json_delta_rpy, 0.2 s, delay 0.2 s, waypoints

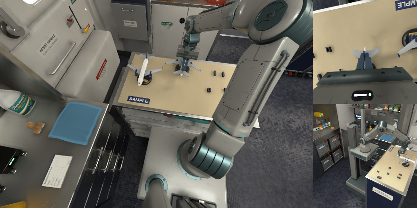R 529 103 135, -25 1 -97, 7 100 0, 2. Base. Camera -14 162 689, 45 9 -89, 19 -98 0

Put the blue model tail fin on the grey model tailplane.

{"arm": {"position": {"x": -2.3, "y": 1.6, "z": -12.0}, "rotation": {"roll": 0.0, "pitch": 0.2, "yaw": -0.8}, "grip": 0.00}}
